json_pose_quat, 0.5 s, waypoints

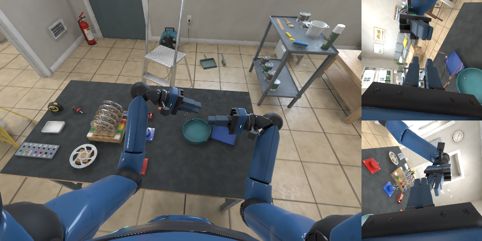R 471 -100 1146, 3 100 -4, 21 3 98, 2. L 527 -46 1155, 0 -94 -34, -14 34 -93, 16. Base. Camera 104 3 1642, 59 2 -81, 4 -100 0
{"right": {"position": [0.471, -0.100, 1.146], "rotation": [0.062, -0.089, -0.715, -0.691], "gripper": 0.002}, "left": {"position": [0.527, -0.046, 1.155], "rotation": [0.041, 0.058, -0.817, 0.572], "gripper": 0.016}, "base": [0.000, 0.000, 0.000]}

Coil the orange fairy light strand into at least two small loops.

{"right": {"gripper": 0.000}}
